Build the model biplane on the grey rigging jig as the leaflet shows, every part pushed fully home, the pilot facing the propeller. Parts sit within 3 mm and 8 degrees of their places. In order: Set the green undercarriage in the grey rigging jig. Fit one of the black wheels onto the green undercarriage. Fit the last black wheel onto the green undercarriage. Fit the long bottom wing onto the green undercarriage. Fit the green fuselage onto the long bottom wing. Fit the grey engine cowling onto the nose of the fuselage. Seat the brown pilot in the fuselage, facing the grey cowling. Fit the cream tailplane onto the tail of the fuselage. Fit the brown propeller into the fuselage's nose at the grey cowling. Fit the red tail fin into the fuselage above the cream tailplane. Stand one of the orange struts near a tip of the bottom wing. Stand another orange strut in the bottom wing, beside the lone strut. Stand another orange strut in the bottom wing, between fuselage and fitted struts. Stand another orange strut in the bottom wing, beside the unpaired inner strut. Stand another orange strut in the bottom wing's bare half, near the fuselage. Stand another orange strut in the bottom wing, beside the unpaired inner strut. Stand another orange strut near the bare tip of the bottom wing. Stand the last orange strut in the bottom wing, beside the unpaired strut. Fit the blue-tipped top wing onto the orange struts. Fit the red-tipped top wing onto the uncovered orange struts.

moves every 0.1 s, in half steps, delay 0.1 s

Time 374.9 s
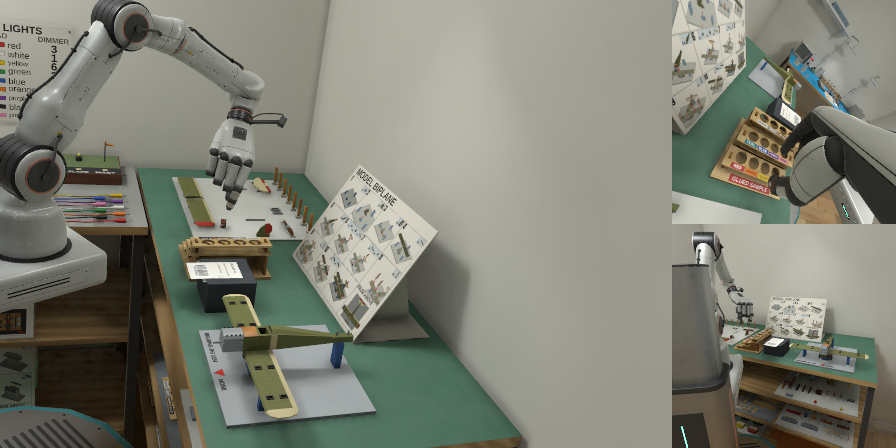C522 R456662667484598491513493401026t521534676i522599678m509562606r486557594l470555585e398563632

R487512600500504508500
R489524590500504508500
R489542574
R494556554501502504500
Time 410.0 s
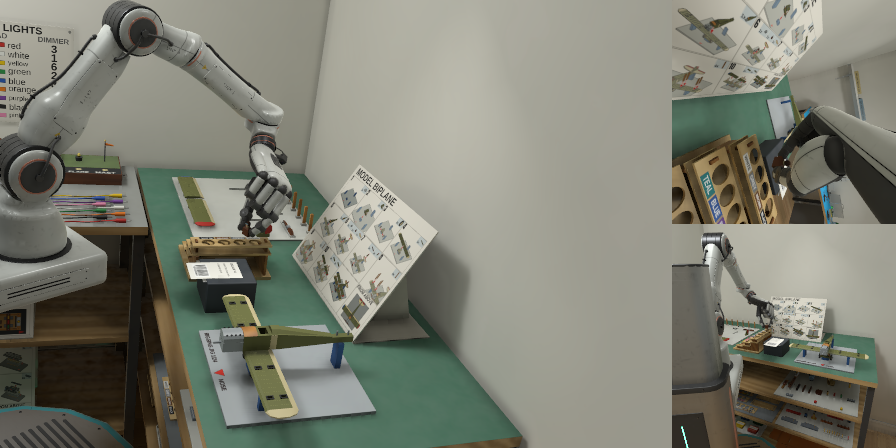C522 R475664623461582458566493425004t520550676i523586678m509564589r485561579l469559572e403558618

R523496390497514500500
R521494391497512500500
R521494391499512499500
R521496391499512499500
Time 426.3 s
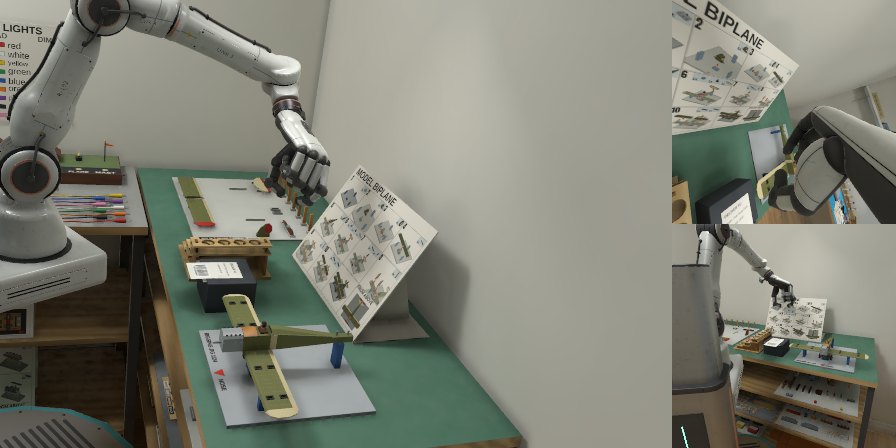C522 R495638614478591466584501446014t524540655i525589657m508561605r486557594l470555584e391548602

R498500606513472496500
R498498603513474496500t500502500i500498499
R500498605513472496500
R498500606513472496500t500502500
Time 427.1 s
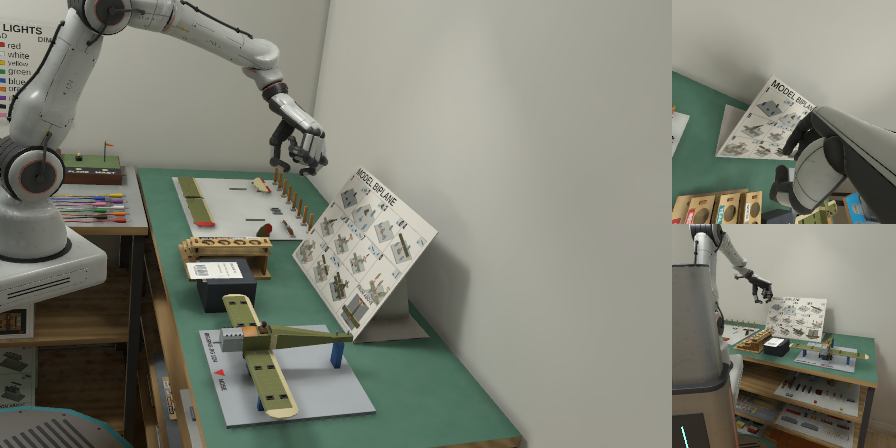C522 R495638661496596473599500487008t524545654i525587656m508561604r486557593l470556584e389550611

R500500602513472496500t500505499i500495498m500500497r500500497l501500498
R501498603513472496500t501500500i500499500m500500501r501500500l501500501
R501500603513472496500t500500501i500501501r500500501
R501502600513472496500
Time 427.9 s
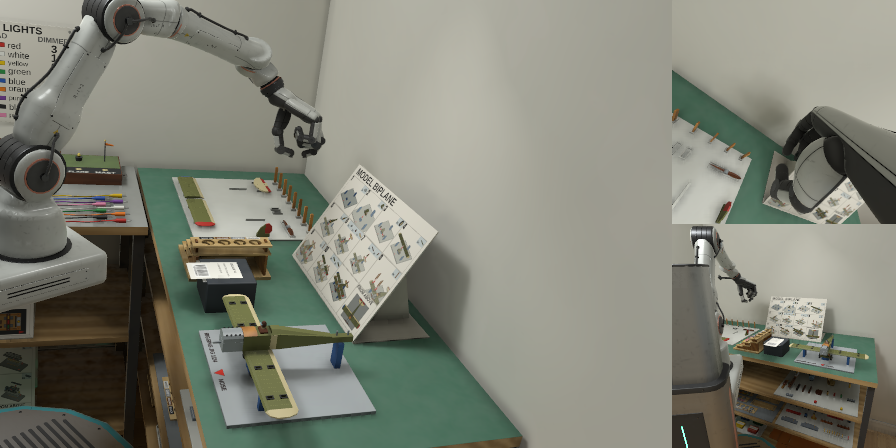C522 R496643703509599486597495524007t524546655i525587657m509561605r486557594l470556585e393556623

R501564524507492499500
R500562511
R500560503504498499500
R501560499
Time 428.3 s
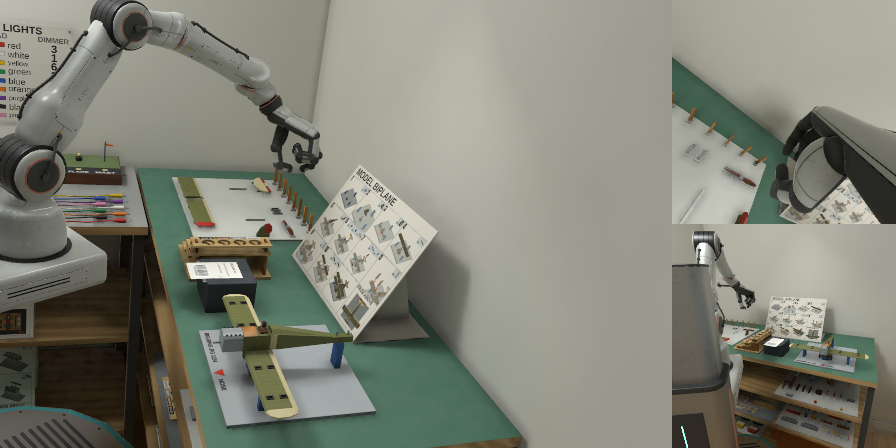C522 R496657707510599488596494528007t524546655i525587657m509561605r486557594l470556585e396559626

R501558499
R500556497
R499556499
R500556497
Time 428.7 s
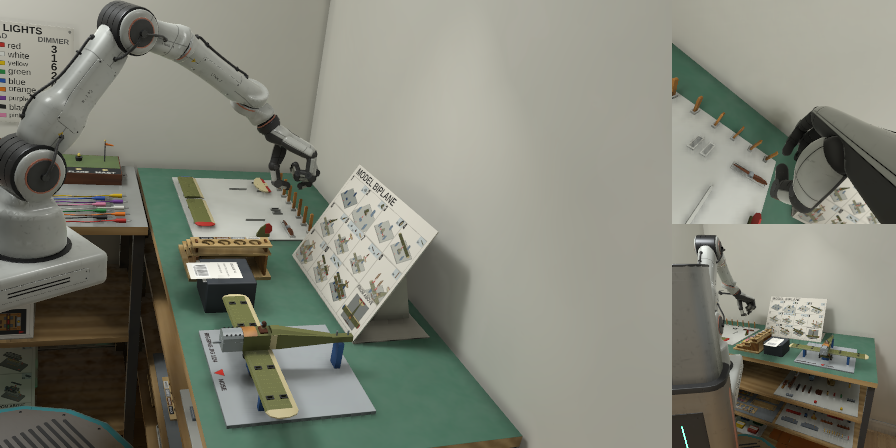C522 R496670707510599489596494528007t524546655i525587657m509561605r486557594l470556585e399562629

R499556499
R499556499
R499556499
R500554497
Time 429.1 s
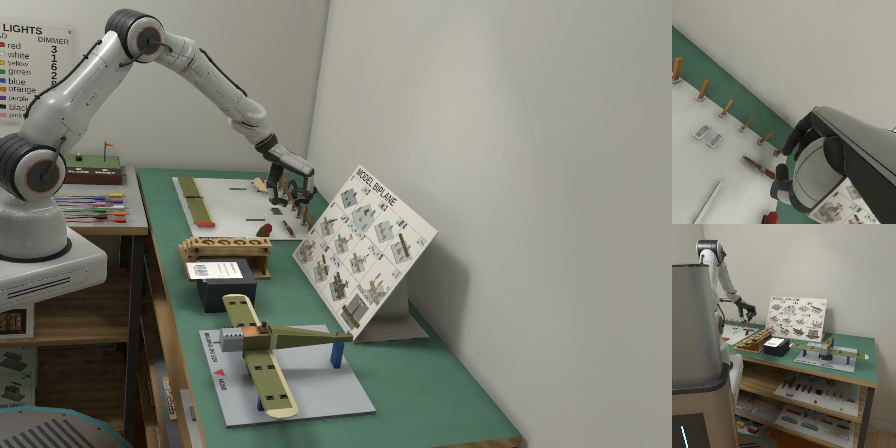C522 R496683707510599489596494528007t524546655i525587657m509561605r486557594l470556585e402566633

R500550497
R499538499
R499520499
R499504499
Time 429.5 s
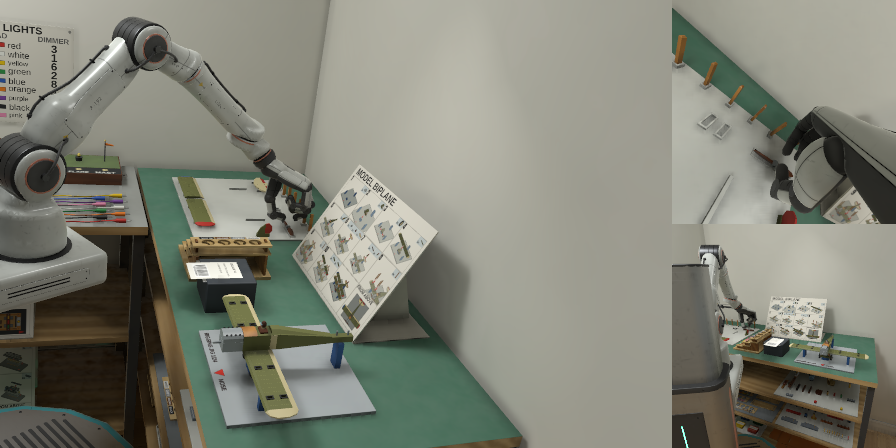C522 R496692707510599489596494528007t524546655i525587657m509561605r486557594l470556585e404570635

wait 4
R500498497
R501498496
hold
hold
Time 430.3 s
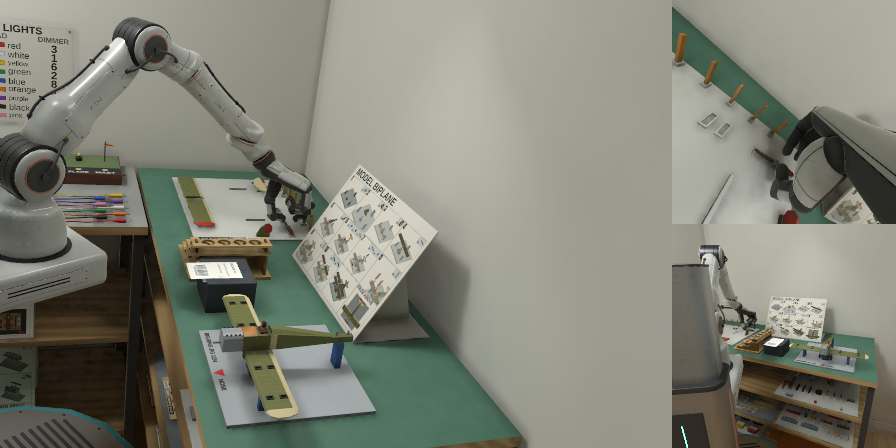C522 R497691706510599489596493528007t524546655i525587657m509561605r486557594l470556585e404569635

hold
R500512500
R501528499499502501500
R501532499
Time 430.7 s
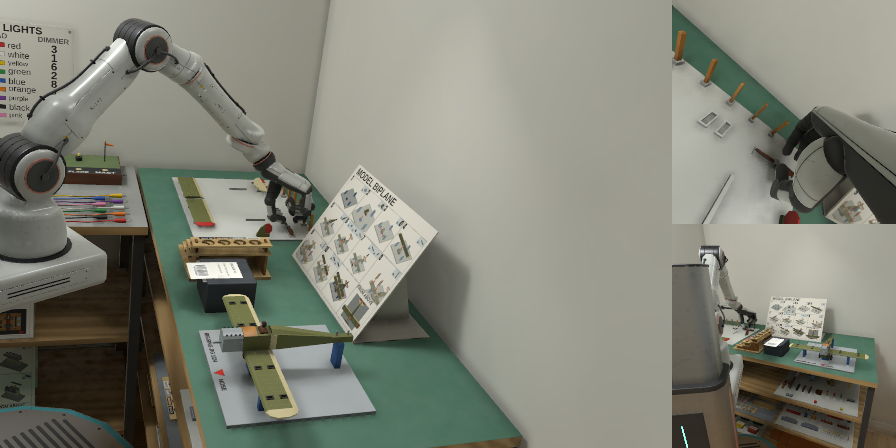C522 R497694706509599489596494527007t524546655i525587657m509561605r486557594l470556585e405571636

R501522499
R499508499
hold
hold
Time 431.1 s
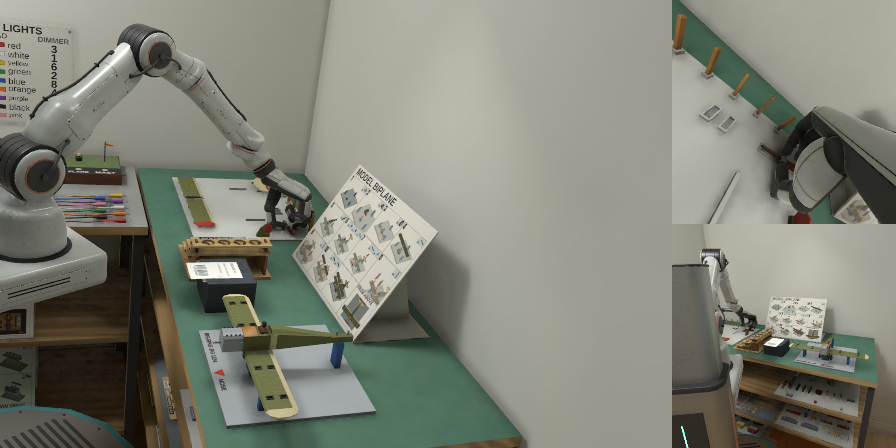C522 R497698706509599488596494527006t524547655i525587657m509561605r486557594l470556585e406573638

hold
hold
R499500499
R500502497t500499500
hold
hold
R499502499
hold
Ri499500500
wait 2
R500496497
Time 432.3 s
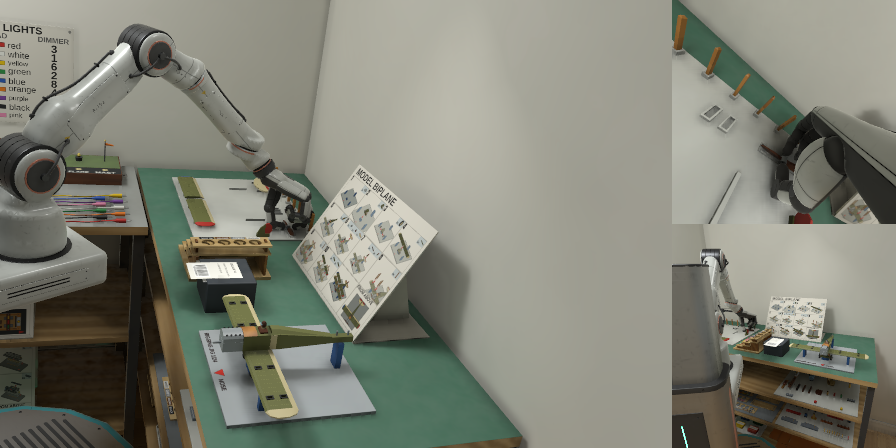C522 R497698707509599489596494527007t524546654i525587657m509561605r486557594l470556585e406573638

R500492497
hold
R499496499
hold
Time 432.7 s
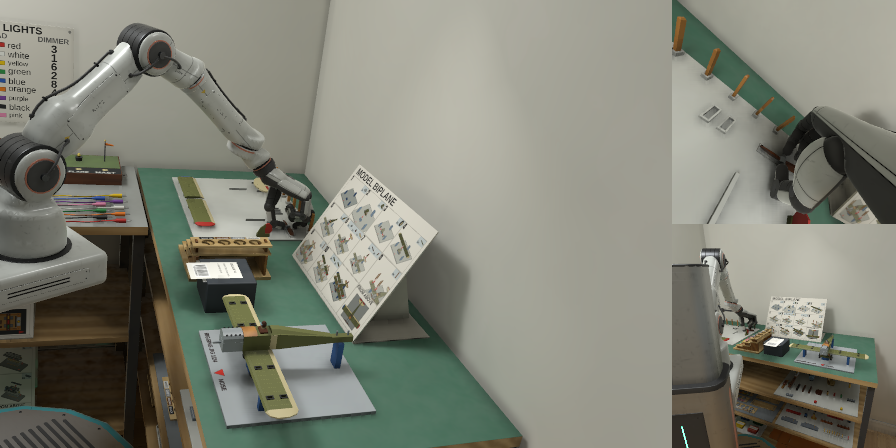C522 R497697706509599488596494527007t524546655i525587657m509561605r486557594l470556585e406572637

Rt500505500i501495500
hold
Rt500505500i501494500
Rt500498500i500495500
Ri500495500
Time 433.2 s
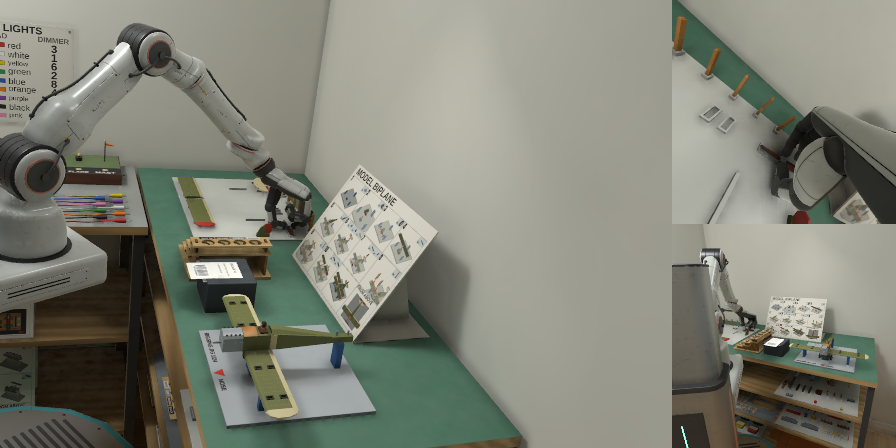C522 R497697706509599488596494527000t524550655i526582657m509561605r486557594l470556585e406572637

Rt500500499i500498499
Rt501504499i501497498m500500498r500500498l500500498
Ri501497497m500500495r500500496l500500496
Rt500504499i500495498r500500496l501500496
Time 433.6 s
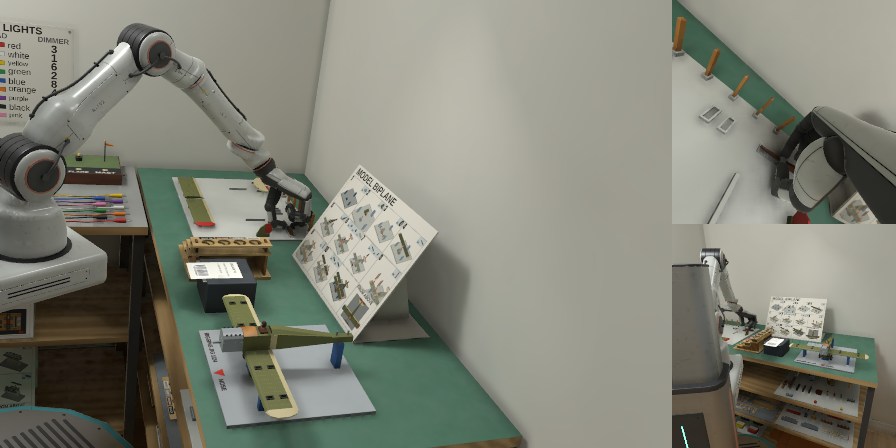C522 R497697706509599488596494527000t525550654i526581657m509561604r486557593l470556584e406572637

Rt500505498i500495498m500500495r500500496l501501496
Rm500500496r500500496l501501496
Rm500500496r500501496
Rm500500496r500501496l500501497
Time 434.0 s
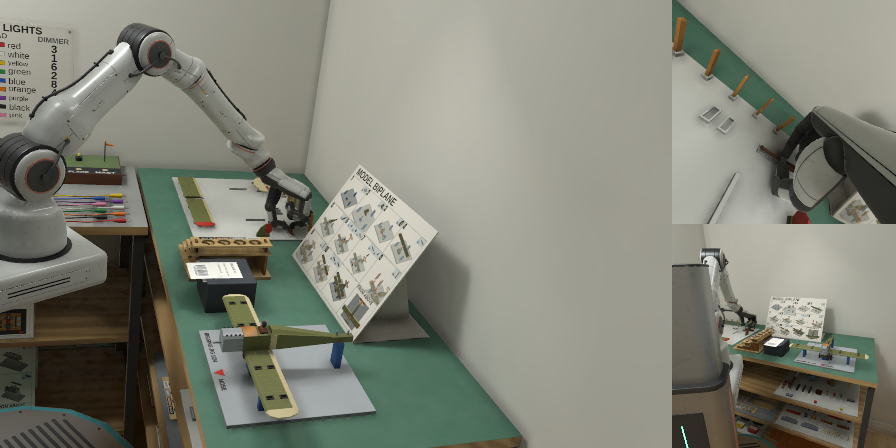C522 R497697707509599488596494527000t524550655i526580657m509562597r486557587l470557578e406572637

Rm500500496r500501496l500501497
Rm500500496r500501496l500501497
R499498499m500501496r500501497l500501497
R499492499
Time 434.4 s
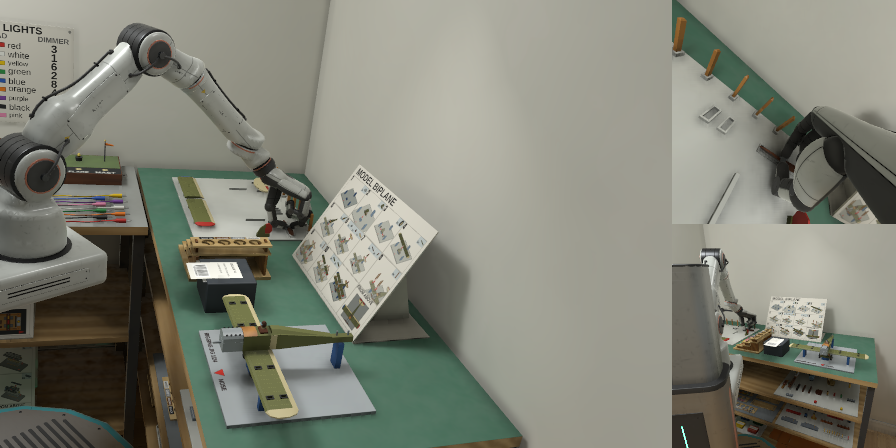C522 R497697707509599488596494527000t524550655i526580657m509562592r486558582l469558574e406572637

R499486499m500502498r499502498l500501498
R500478497i501496498
R500462497t501504499m500501499r499502499
R499440499
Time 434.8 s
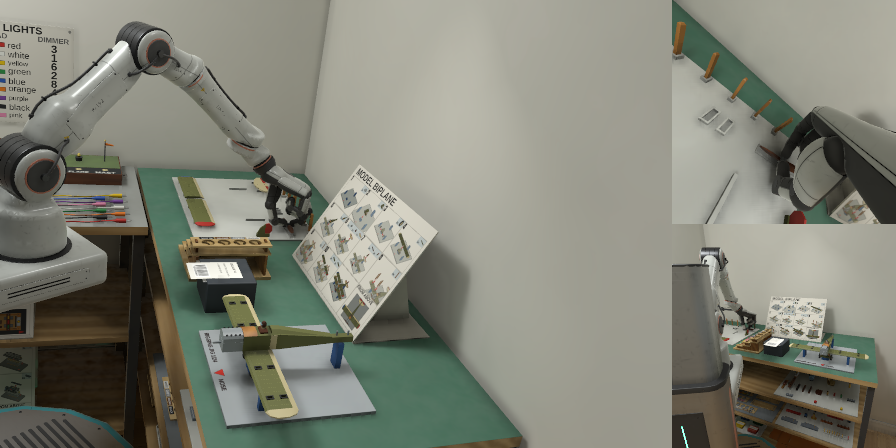C522 R497694706509599488596494527000t524552654i526579656m509564589r486560580l469560572e405570636

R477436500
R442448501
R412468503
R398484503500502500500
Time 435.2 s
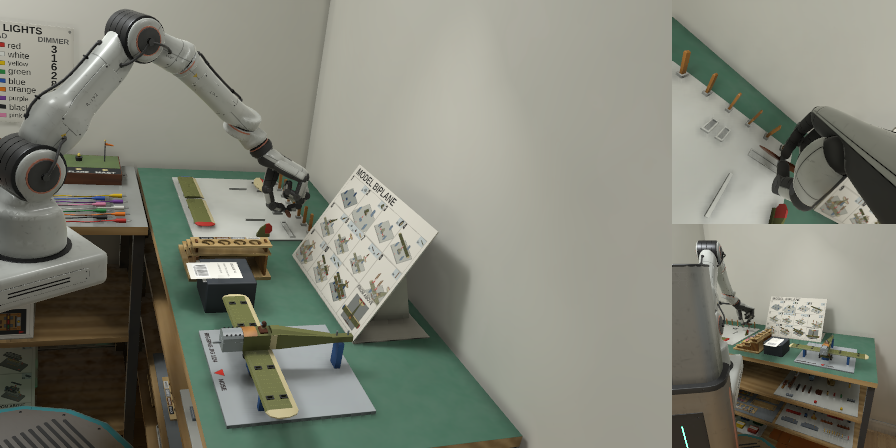C522 R489682707510599489596494527000t525552654i526579656m509564589r485561580l469560572e396562631

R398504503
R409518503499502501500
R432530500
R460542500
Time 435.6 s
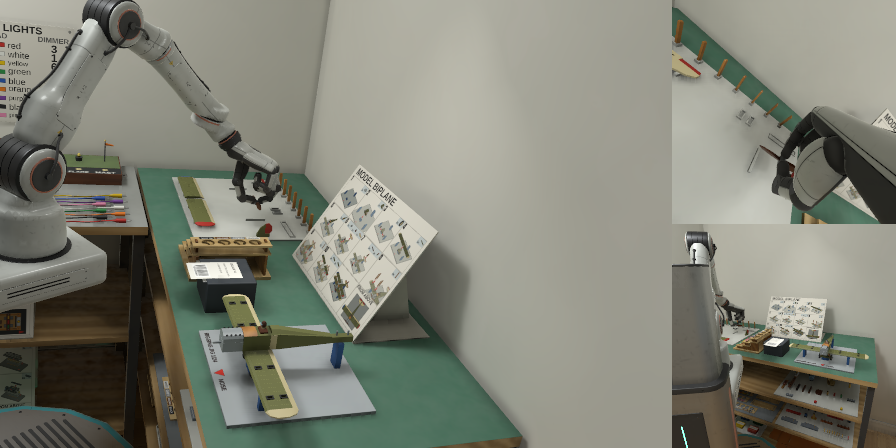C522 R468683708510599489596493526000t525552654i526579656m509564589r485561580l469560572e388558631

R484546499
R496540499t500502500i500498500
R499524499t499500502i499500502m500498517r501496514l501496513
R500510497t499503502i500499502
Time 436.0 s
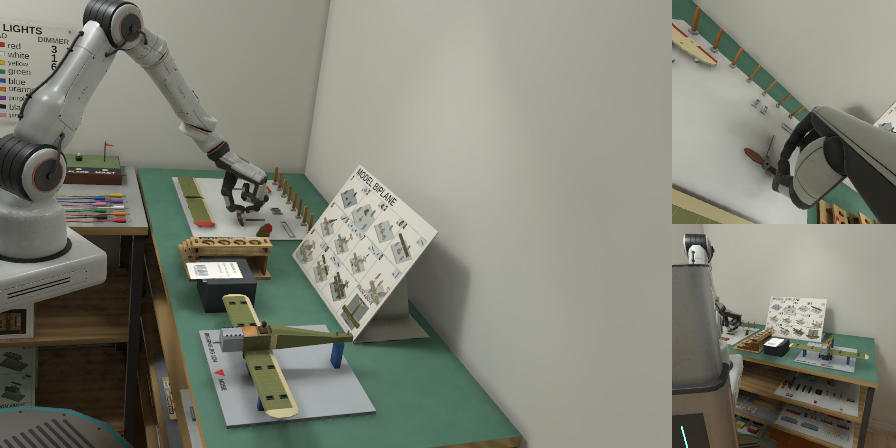C522 R465692708510599488596494526000t525556653i527575655m509563590r485560580l469559573e390561635

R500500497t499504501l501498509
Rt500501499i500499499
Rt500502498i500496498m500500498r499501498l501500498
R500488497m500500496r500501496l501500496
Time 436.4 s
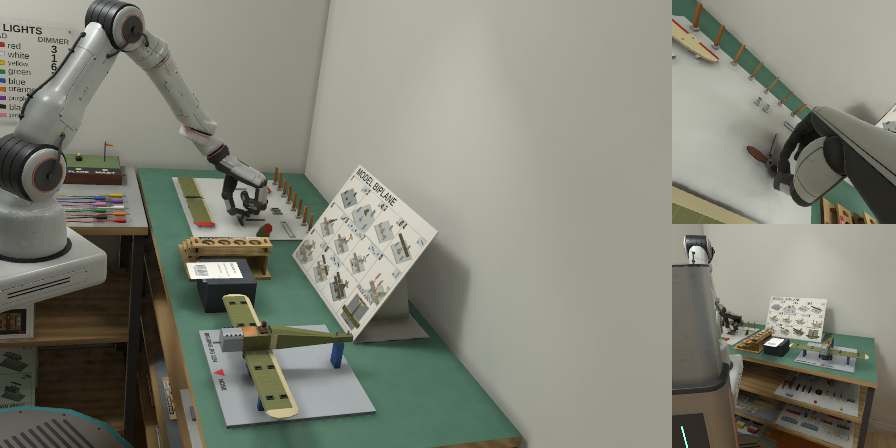C522 R465693708509599488596494526000t524557655i526576657m509562605r486557593l470556584e390561635

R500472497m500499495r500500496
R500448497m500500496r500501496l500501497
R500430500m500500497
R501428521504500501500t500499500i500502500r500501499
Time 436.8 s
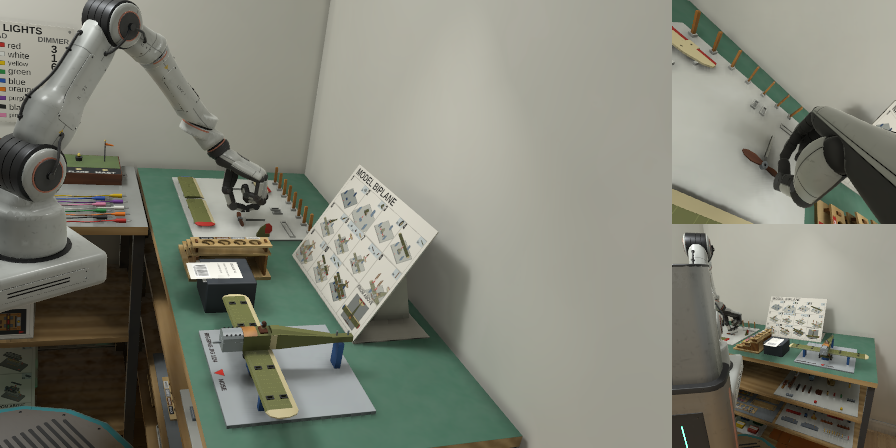C522 R465685708510599489596493526000t524557654i527574657m509561600r486558588l470556580e387558630

R503440551508500503500t499488501i498514500m499500503r500500503l500499502
R503464574511500506500t500482499i498517500l500500502
R503484588516500507500t500480502i498520500m500500503r500500503l500500502
R504498592517500509500i498514500m500500503r500500503l500500502
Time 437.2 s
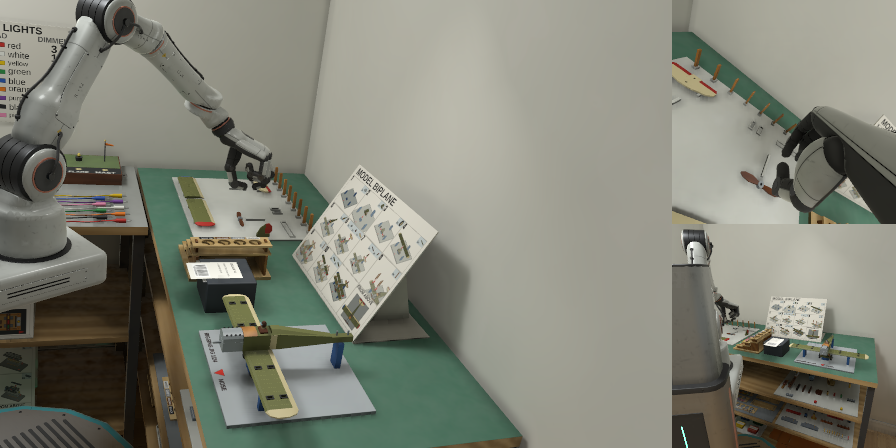C522 R465674721507600496597495525012t524542654i525589657m509561602r486558590l469556581e388560633

R504500595518498507500t500493501m500500503l500500502
R506498593520498506500r500499502l501500502
R506498593520500506500t500499499l501499501
R506498593520500506500t499500499l501499501
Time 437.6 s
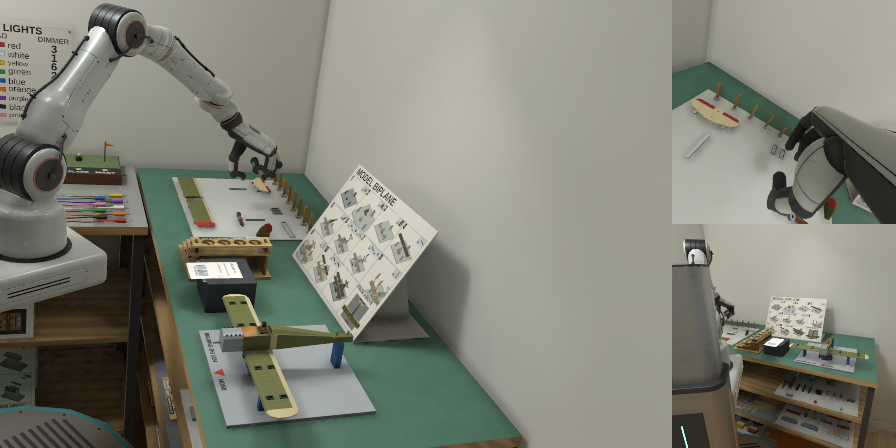C522 R466675743501600508597497525027t524532656i523601657m509561605r486557593l470556584e392568643

R504498595520500506500
R506498596520500506500
R507500595520498506500
R506500593521498504500
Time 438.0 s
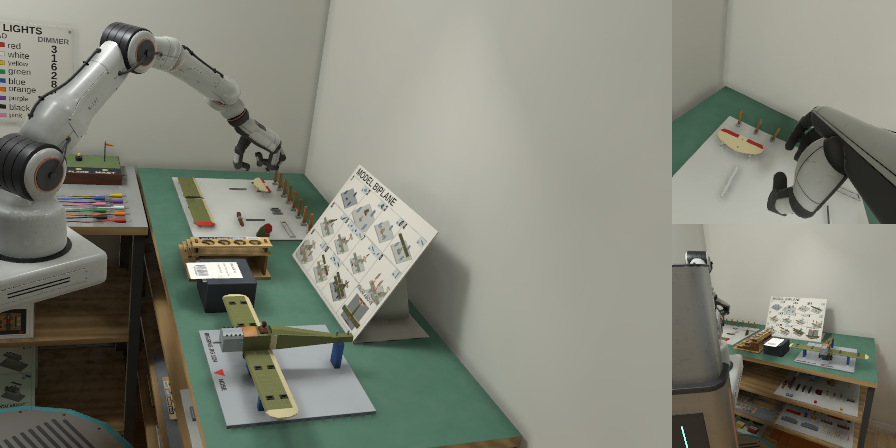C522 R467675765495598520597499525027t523533655i523601657m509561605r486557594l470555584e395580652

R504502592521500504500
R506514585518500504500
R506534571516500504500
R504548550514500503500
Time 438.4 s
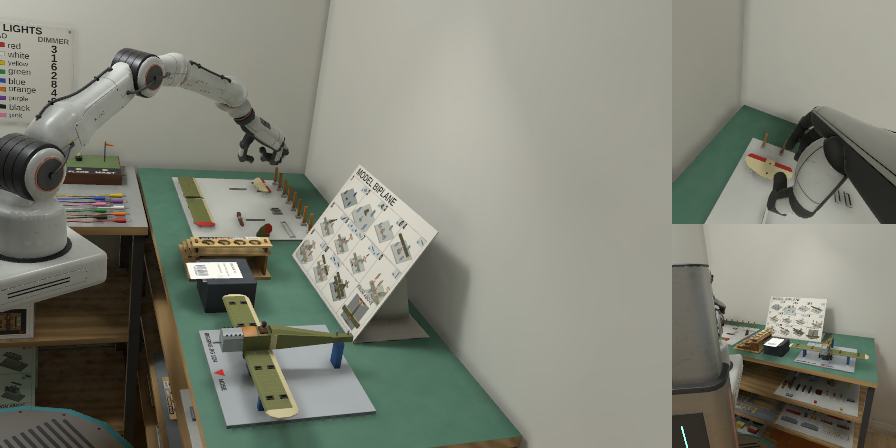C522 R467677785491595531597501526027t523533655i523601657m509561605r486557594l470555584e398597661

R503556531
R504552513506502500500
R503546503
R501526499
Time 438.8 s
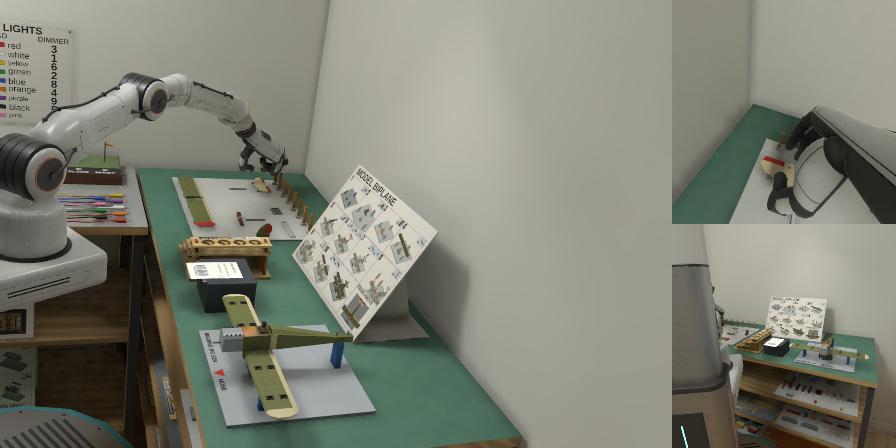C522 R467689791490593535597501526027t523533655i523601657m509561605r486557594l470555584e399607664

R500508497503500500500
hold
hold
hold
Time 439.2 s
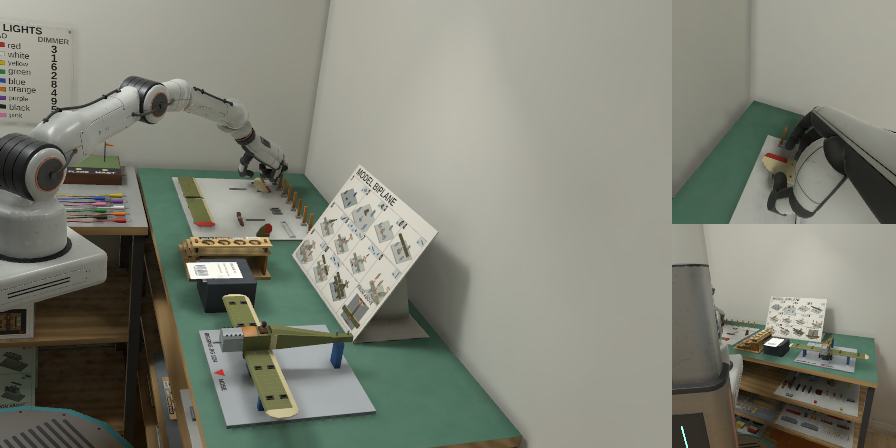C522 R467691791490593536597501526027t523533655i523601657m509561605r486557594l470555584e400607664

hold
R500498497
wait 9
R499514496501502499500
R497530497
R496532499
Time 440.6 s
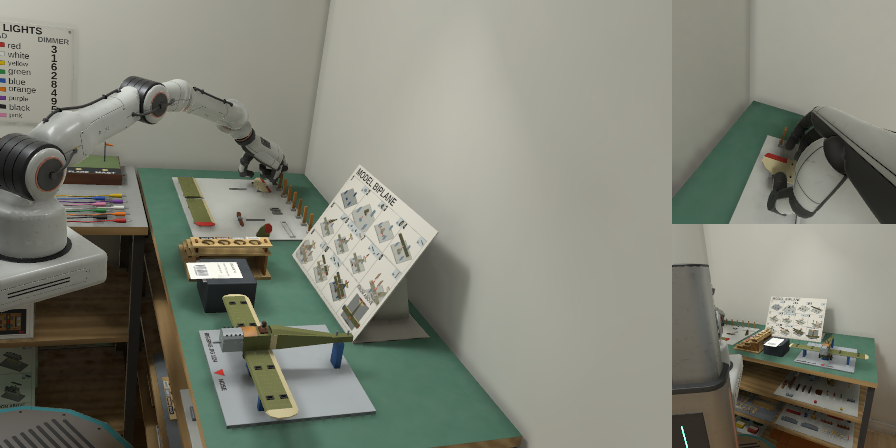C522 R467693791491593537597500525027t523533655i523601657m509561605r486557594l470555584e399609665

R499522499
R500510497
hold
hold
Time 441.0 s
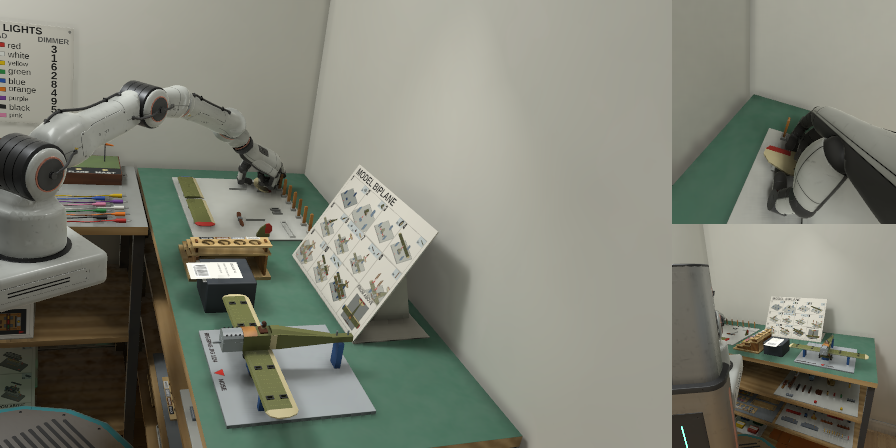C522 R467698792491592537597500525027t523533655i523601657m509561605r486557594l470555584e399610665

Rt501507500i500495500
Ri501495500
Ri501495500
Rt500499499i500499499
Rt500501499i500497499m500500498r499501498l500500498
Rt500504498i500495498m500500495r500500496l501500496
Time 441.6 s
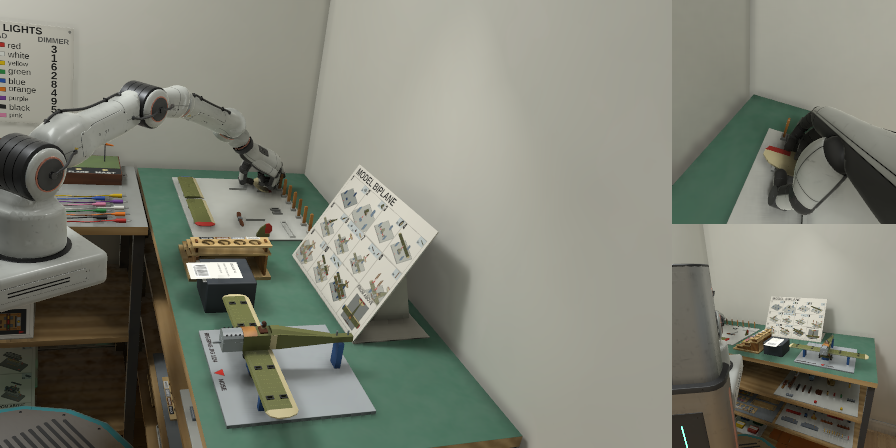C522 R467698792491593537597500525021t524537655i524597657m509561605r486557594l470555584e399611665

Ri501495498r500500496
Rt501505499i501495498m500500495r500500496l501501496
Rm500500496r500500496l501501496
Rm500500496r500501496
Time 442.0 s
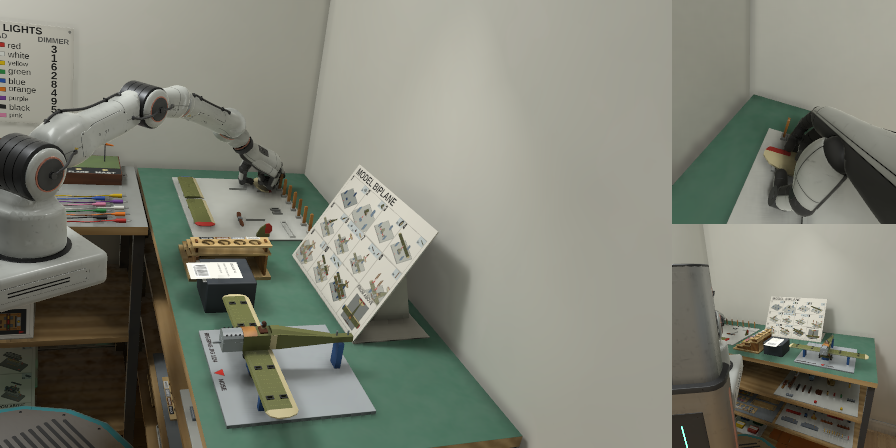C522 R467698792491593537597500525020t524538654i524595656m509562599r486557588l470556579e399611665

Rm500500496r500501496l500501497
R500490497t500505499m500500496r499501496l500501497
R500476497m500500496r499501496l500501497
R500452497m500501496l500501497
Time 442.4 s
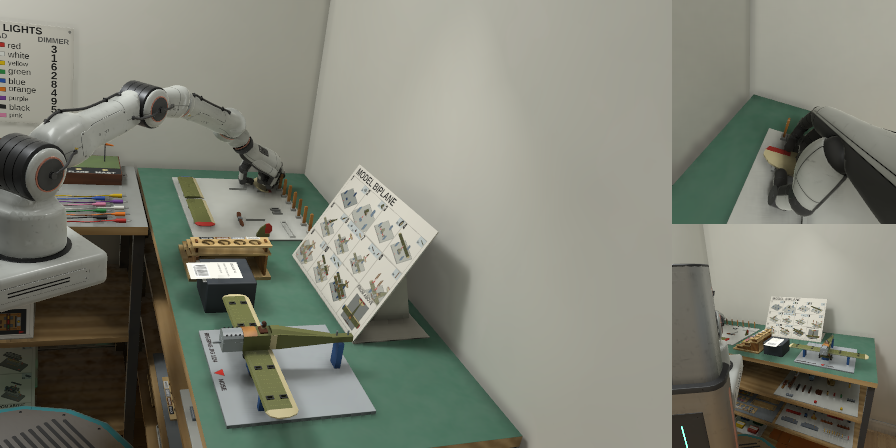C522 R467697792491592537597500525018t524539654i524595656m509562593r486558583l470558575e399609665

R500428497i500496499r500502498l500501498
R497418483m500502498r500502498l500501499
R492428460500500497500t500502499m500501501r500502500l500500501
R486448441501500496500
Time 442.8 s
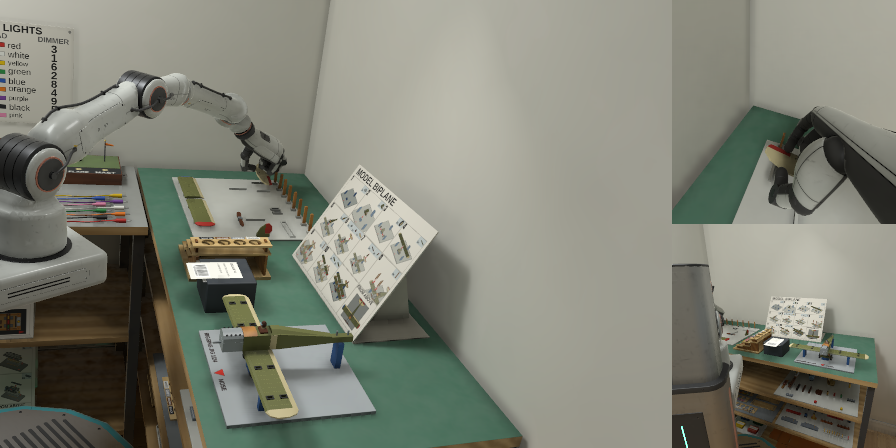C522 R467682790491592537597499525017t524540654i524594656m509563590r486560580l469559573e398596661

R483474426501498496500t500502499m500500501
R483494418500498494500t501503500i501496499m500500499r499501499l501501499
R483516429501498496500
R486536452
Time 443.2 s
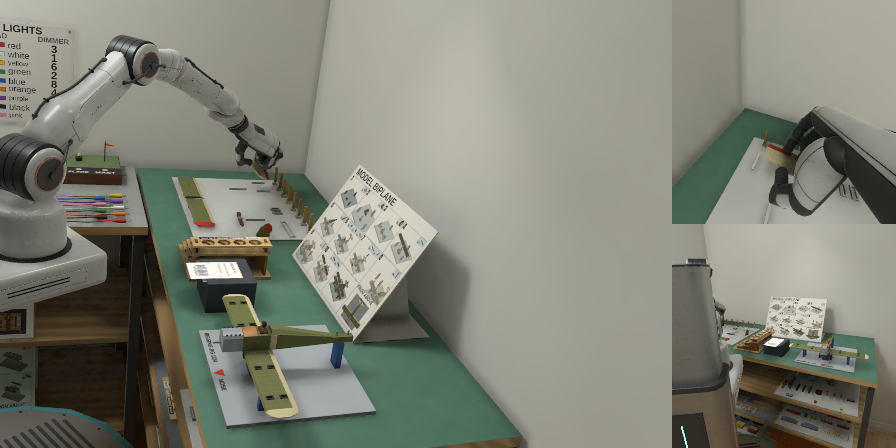C522 R464677774496592539597494525016t524541654i525593656m509564590r486561581l469559573e394578651

R492548475t500504499i500495499m500500499r500501499
R497546489t500504499l500500499
R499542496t500498501i500502502m500499503r500499502l500499502
R500536497t500502502i500497502m500498516r500496514l501496512
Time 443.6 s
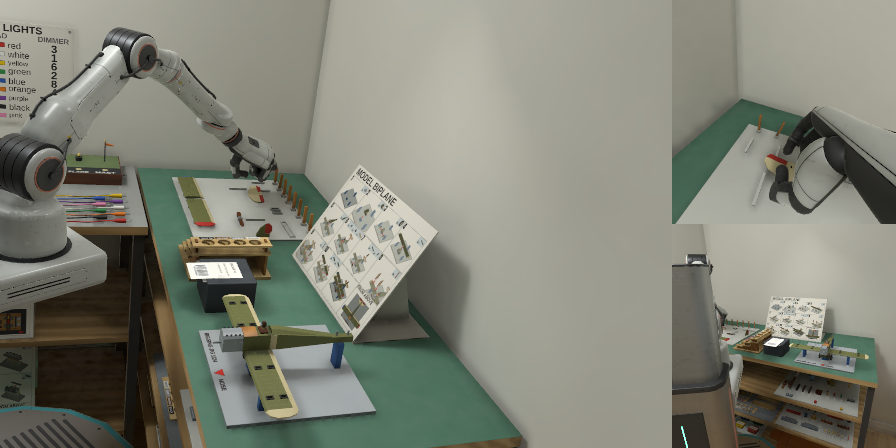C522 R462687770495592539596494526010t525545653i525588655m509563589r486561580l469559572e395580652

R499520499t500503501
Rt500505500i501495500
Rt500504500i501494500
R500498497t500503500
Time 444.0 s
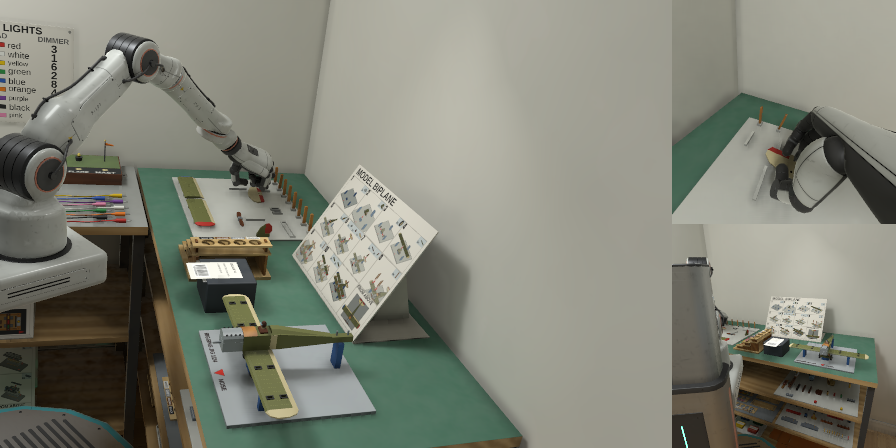C522 R462691770495592539596494526004t525548654i526585657m509561605r486557594l470555584e395581653

Rt500503500i500495500
Rt500503500i500494500
Rt500504500
Rt500504500i501495499
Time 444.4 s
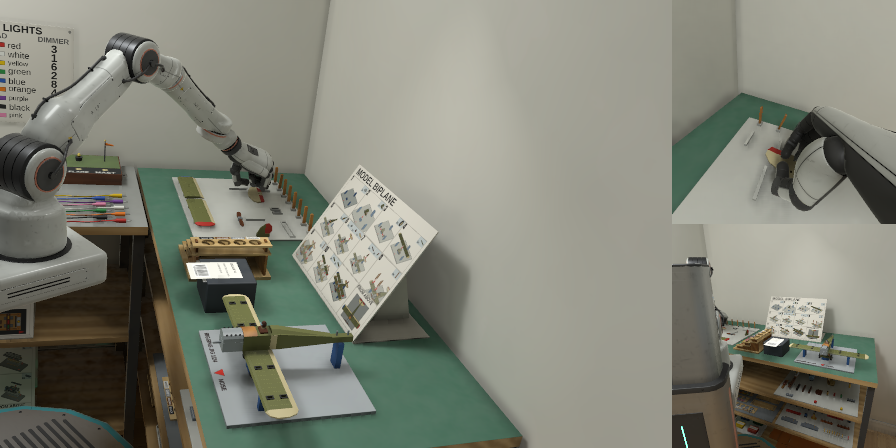C522 R462691770495592539596494526000t525551655i526578657m509561605r486557594l470556584e395581653

Rt500501500i500504499
R503496497496502499500t500493500i499510499
R506494494489502497500t500487501i498515500
R507494493480504494500t499484501i498515500
